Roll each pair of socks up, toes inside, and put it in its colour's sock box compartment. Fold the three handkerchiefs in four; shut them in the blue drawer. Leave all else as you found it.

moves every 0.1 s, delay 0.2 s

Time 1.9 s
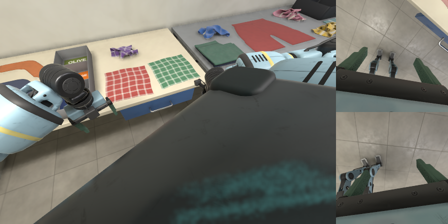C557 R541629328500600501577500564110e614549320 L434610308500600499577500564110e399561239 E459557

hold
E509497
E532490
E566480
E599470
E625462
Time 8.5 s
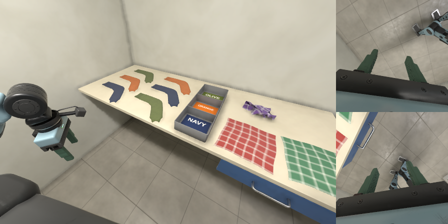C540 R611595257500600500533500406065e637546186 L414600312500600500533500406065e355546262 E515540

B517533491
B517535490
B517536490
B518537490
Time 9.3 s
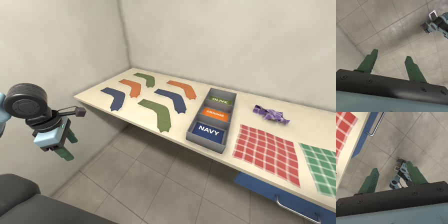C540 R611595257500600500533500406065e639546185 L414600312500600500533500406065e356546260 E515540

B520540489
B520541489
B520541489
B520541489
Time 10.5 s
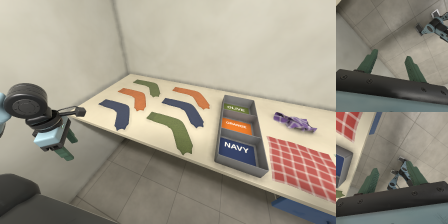C540 R611595257500600500533500406065e637545186 L414600312500600500533500406065e355546262 E515540

B518537490
B518536490
B517536490
B517534491
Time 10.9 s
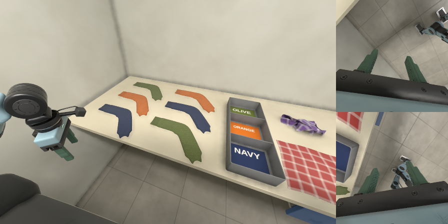C540 R611595257500600500533500406065e637545186 L414600312500600500533500406065e355546262 E515540

B516533491
B516532491
B515531492
B514529492
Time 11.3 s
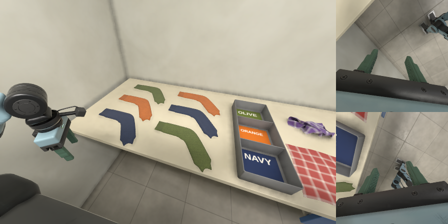C540 R611595257500600500533500406065e637545186 L414600312500600500533500406065e355546262 E515540

B513528493
B513526493
B512524493
B511523493
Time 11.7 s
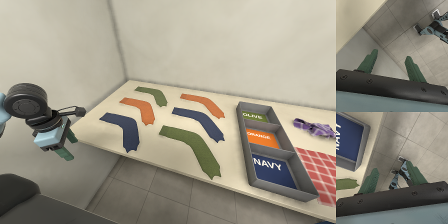C540 R611595257500600500533500406065e638545186 L414600312500600500533500406065e355546262 E515540

B510521494
B509519495
B508517496
B507515496
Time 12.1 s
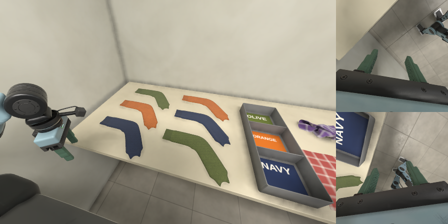C540 R611595257500600500533500406065e639545185 L414600312500600500533500406065e356546260 E515540

B506513496
B506511497
B505509498
B503507498
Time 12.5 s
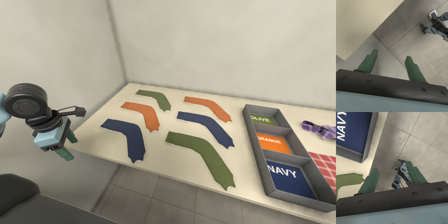C540 R611595257500600500533500406065e639545185 L414600312500600500533500406065e356546261 E515540

B502505498
B501503499
hold
hold
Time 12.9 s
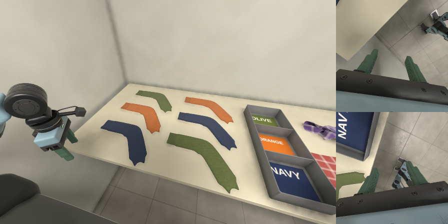C540 R611595257500600500533500406065e639545185 L414600312500600500533500406065e356546260 E515540

hold
E489505
E466514
E445522
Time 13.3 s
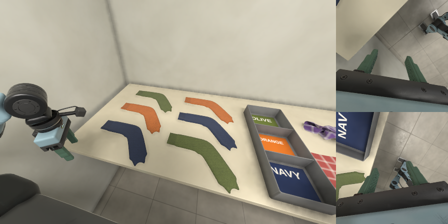C540 R611595257500600500533500406065e639545185 L414600312500600500533500406065e356546260 E515540

E439524
E456518
hold
hold
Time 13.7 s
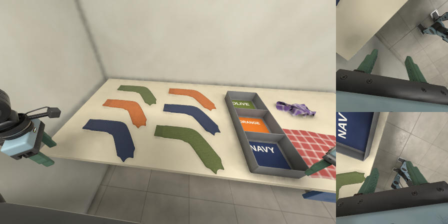C545 R602593280500600500552500414065e644544216 L398598294500600500552500415065e352544231 E503545

hold
hold
hold
hold
B501500500
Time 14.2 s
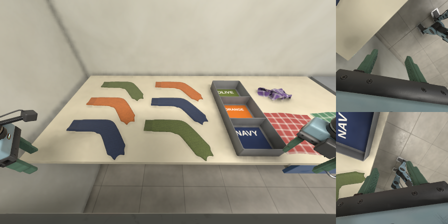C546 R600592286500600500556500417065e645543224 L395597289500600500556500417065e352543224 E500546

B508498500
B520493500
B534488499
B546484499
B554481499
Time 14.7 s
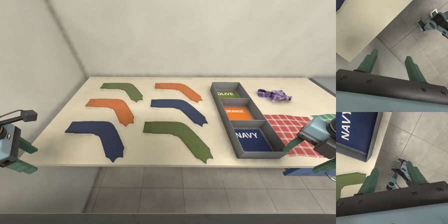C546 R600592286500600501556501417065e645543225 L395597289500600501556500417065e353543225 E500546

B556480499
B554481499
B547484499
B537488499
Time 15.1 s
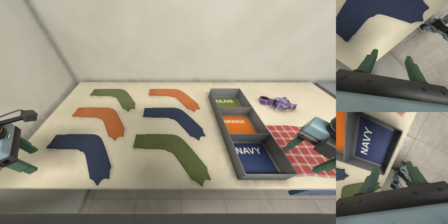C546 R600592286500600500556500417065e644543220 L395597289500600500556500417065e351543220 E500546

B524492499
B510496500
hold
hold
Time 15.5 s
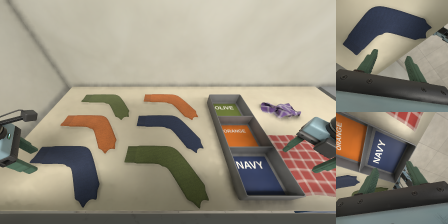C547 R599592286500600500556500417065e645543223 L394597288500600500556500417065e352543223 E500546

hold
hold
hold
hold
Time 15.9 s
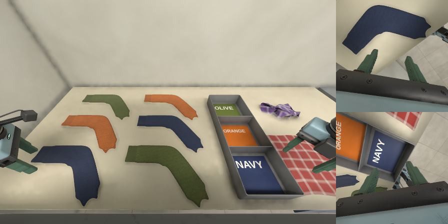C546 R600592286500600500556500417065e645543223 L395597289500600500556500417065e352543224 E500546

hold
hold
hold
E500501
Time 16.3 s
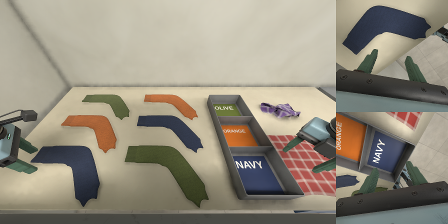C546 R600592286500600500556500417065e645543224 L395597289500600500556500417065e352543224 E500546

E500513
E500528
E500536
hold
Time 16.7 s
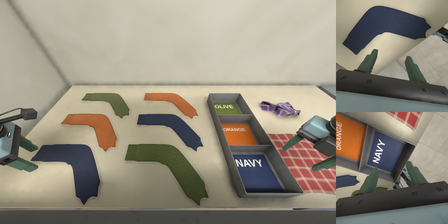C548 R600592286500600500556500417065e645543224 L395597289500600500556500417065e352543224 E500547

hold
hold
hold
hold
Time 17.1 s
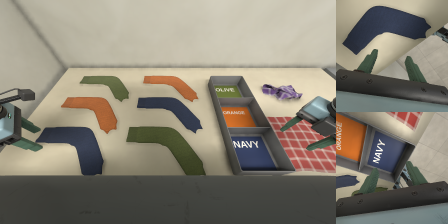C554 R600589288500600500556500417065e645540225 L395594291500600500556500417065e352540225 E500554

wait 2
L509505495500500500497
L520510490
L530518485500501500494
L535524483500501500488
L535529483500501500500
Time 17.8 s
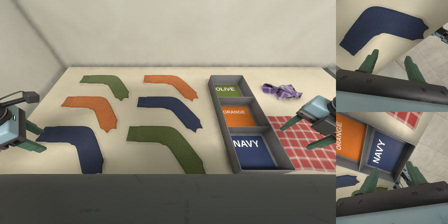C554 R600589288500600500556500417065e645540225 L400597288500600500556500417057e352541227 E500554

L531531485500501500494
L526534488499501500500
L517525493499501499500
L507511497
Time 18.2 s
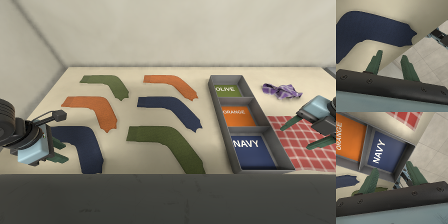C554 R600589288500600500556500417065e645540225 L413608281500600500555500416044e353545232 E500554

hold
hold
hold
L504517500500500501497
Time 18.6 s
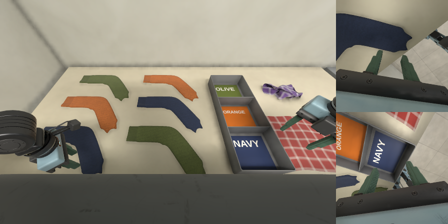C554 R600589288500600500556500417065e645540225 L417615279501600499554499416044e354548236 E500554

L508533499
L511539496
L512535494501501500500
L508522494
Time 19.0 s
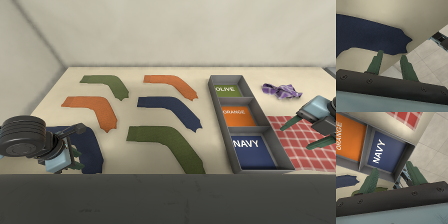C554 R600589288500600500556500417065e645540225 L419624279500600499554500416041e355554240 E500554

L503507497
hold
hold
L500501500
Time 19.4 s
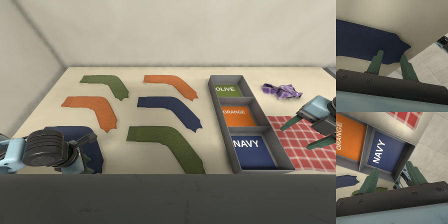C554 R600589288500600500556500417065e645540225 L422631277500600500554500416041e356557241 E500554

L500503501
L500505500
L500505500
L500505500
L500505500
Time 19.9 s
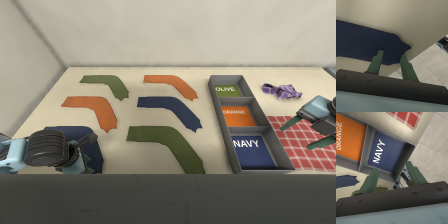C554 R600589288500600500556500417065e645540225 L422633277500600500554500416041e356557242 E500554

L500505500
L500505500
L500505500
L500505500
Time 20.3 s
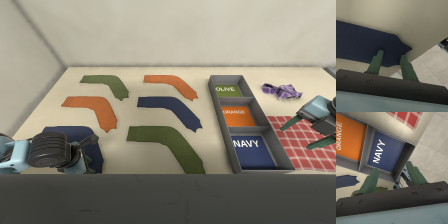C554 R600589288500600500556500417065e645540225 L422635277500600500554500416041e357558242 E500554

L500505500
L500505500
L500500500
hold
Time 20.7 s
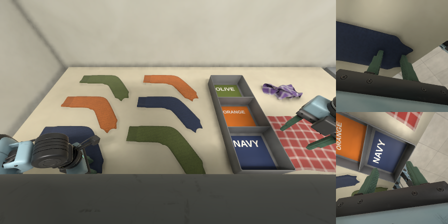C554 R600589288500600500556500417065e645540225 L422637277500600500554500416041e357559242 E500554

hold
hold
hold
hold
hold
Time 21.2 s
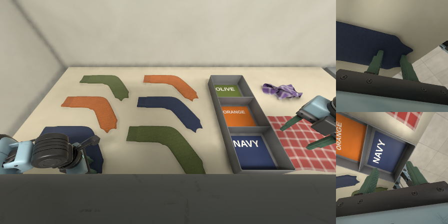C554 R600589288500600500556500417065e645540225 L422637277500600500554500416041e357559242 E500554

L499501500
L499502500
hold
L500502500500500500494
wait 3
L500503500499500500493
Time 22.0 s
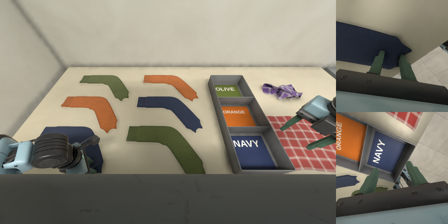C554 R600589288500600500556500417065e645540225 L422637277500600500554500416035e357559242 E500554

hold
L500502500
hold
L500502500500500500494
hold
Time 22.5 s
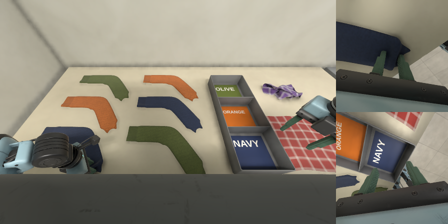C554 R600589288500600500556500417065e645540225 L422637277500600500554500416029e357559242 E500554

hold
L500503499
L500503499500500500494
hold
L500502500499500500494
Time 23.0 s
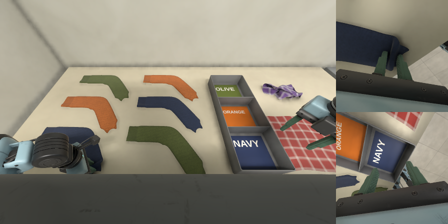C554 R600589288500600500556500417065e645540225 L422637277500600500554500416017e357559242 E500554

hold
L500503500500500500496
hold
hold
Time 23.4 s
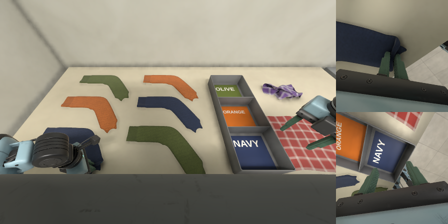C554 R600589288500600500556500417065e645540225 L422637277499600500554500416006e357559242 E500554

L500502499499500499495
hold
L500503500500500500500
hold
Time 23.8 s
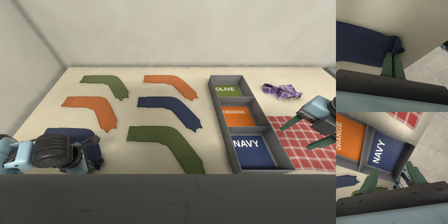C554 R600589288500600500556500417065e645540225 L422637277500600500554500416003e357559242 E500554

hold
L500502500
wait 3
L497494504
L494487508
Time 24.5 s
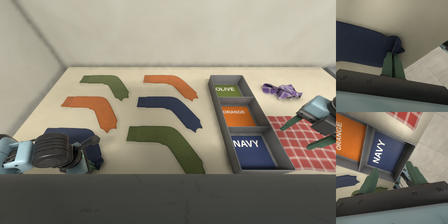C554 R600589288500600500556500417065e645540225 L422637277500600500554500416003e357559242 E500554

L491477513
L489470516
L490466518
L491465519
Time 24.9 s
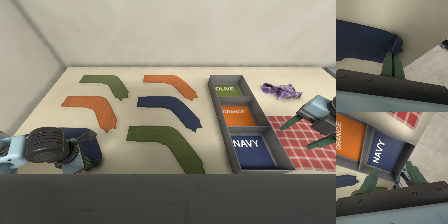C554 R600589288500600500556500417065e645540225 L419629281500600500553500416003e356555241 E500554

L493465519
L494465518
L495464518
L495464518
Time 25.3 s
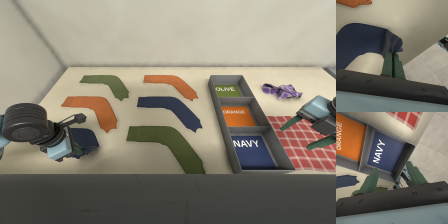C554 R600589288500600500556500417065e645540225 L416614289500600500553500415003e355551242 E500554

L495464518
L495464517
L496464517
L497465518500499500500e504493515
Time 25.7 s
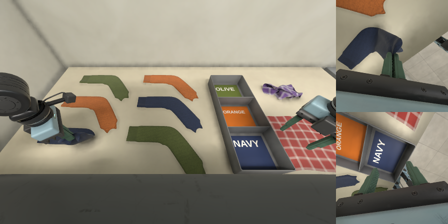C554 R600589288500600500556500417065e645540225 L414598297500600500553500415003e356549246 E500554

L496466518
L497466518500500500500
L499467518
L502467519
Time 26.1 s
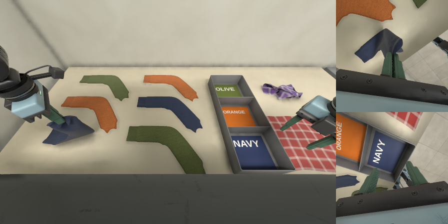C554 R600589288500600500556500417065e645540225 L412583305500600500554500416003e359546253 E500554

L505468520e510487522
L508468520e512479523
L510468521e513476522
L512469522e516474523
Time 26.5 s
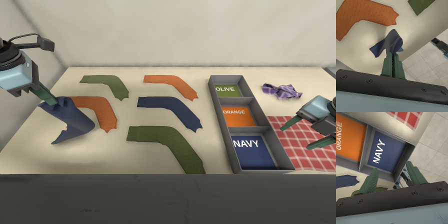C554 R600589288500600500556500417065e645540225 L414569313500600500554500416003e364541263 E500554

L515468523500500499500e517473521
L517469523e519470520
L518469523e521468519
Re501500500 L518471523e523468516
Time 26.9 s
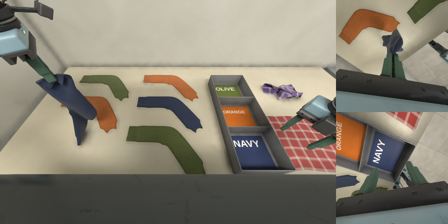C554 R600589288500600500556500417065e645540225 L420555322500600499554499416003e371529272 E500554

L516476519e521472513
L512483514e515479507
L506491507e508488503
hold
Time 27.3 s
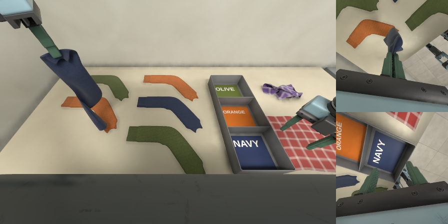C554 R600589288500600500556500417065e645540225 L426545330500600499554500416003e378519277 E500554

hold
hold
hold
hold
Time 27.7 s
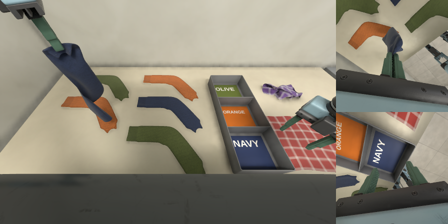C554 R600590288500600500556500417065e645540225 L428543332500600500554500416003e380516278 E500554

hold
hold
hold
hold
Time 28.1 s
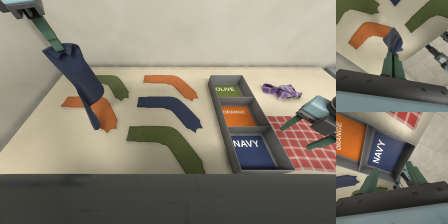C554 R600590288500600500556500417065e645540225 L428543332500600500554500416003e380516278 E500554

hold
hold
hold
hold
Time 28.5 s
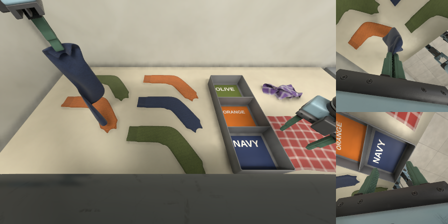C554 R600590288500600500556500417065e645540225 L428543332500600500554500416003e380516278 E500554

hold
hold
hold
hold
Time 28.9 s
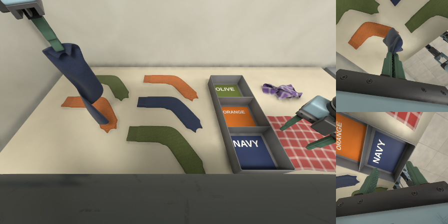C554 R600590288500600500556500417065e645540225 L428543332500600500554500416003e380516278 E500554

hold
hold
hold
hold
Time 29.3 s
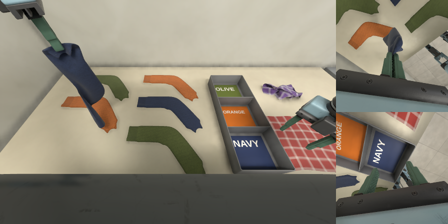C554 R600590288500600500556500417065e645540225 L428543332500600500554500416003e380516278 E500554

hold
hold
hold
hold
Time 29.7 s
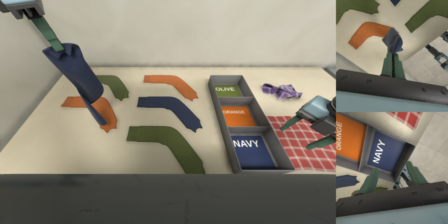C554 R600590288500600500556500417065e645540225 L428543332500600500554500416003e380516278 E500554

hold
hold
hold
hold
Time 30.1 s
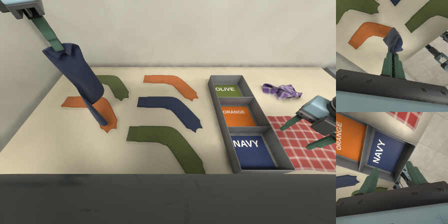C554 R600590288500600500556500417065e645540225 L428543332500600500554500416003e380516278 E500554

hold
hold
hold
hold
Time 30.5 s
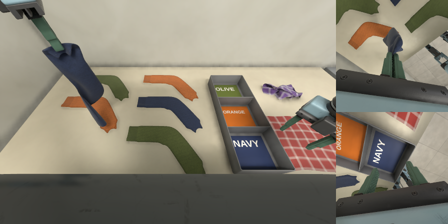C554 R600590288500600500556500417065e645540225 L428543332500600500554500416003e380516278 E500554

hold
hold
hold
L503500506501502500500
L506500512502504501500e507493503
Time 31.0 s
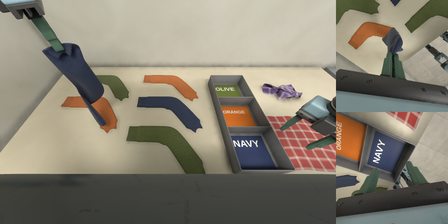C554 R600590288500600500556500417065e645540225 L428543332500600500554500416003e380516278 E500554

L510501519504507501500e511491506
L513500523505509501500e514493509
L515500525505510501500
L515500525505510502500
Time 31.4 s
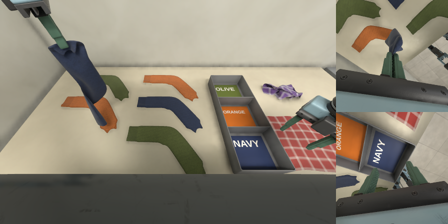C554 R600589288500600500556500417065e645540225 L431543338499600504547504412003e385513281 E500554

L515501524505510502500
L516501523506510501500
L516501522506510501500
L516501522506510501500
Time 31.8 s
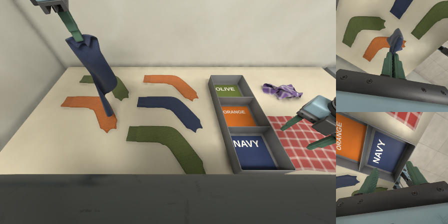C554 R600589288500600500556500417065e645540225 L437543347498600510535510407003e391513285 E500554

L516501522505510501500
L517502521505510501500
L517502520505510502500e515498506
L517502519505510502500
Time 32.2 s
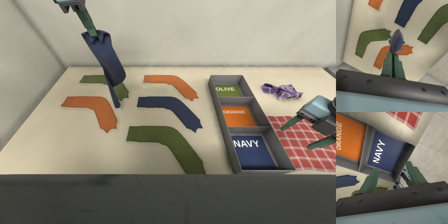C554 R600589288500600500556500417065e645540225 L445543358500598519519518404003e400513290 E500554

L517503519505510502500
L518507520505510502500
L518510520505509502500
L518513519504509503500
